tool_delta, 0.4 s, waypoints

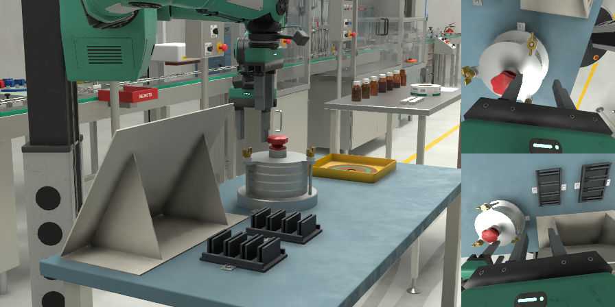R 73 206 1547, 0 100 0, -42 0 -91, 39. L 53 311 1734, 1 100 -1, -83 1 55, 59. Base. Camera 477, 0 20 98, 100 0 0

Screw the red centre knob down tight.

R501499500 L455486501499500500501 B500500500
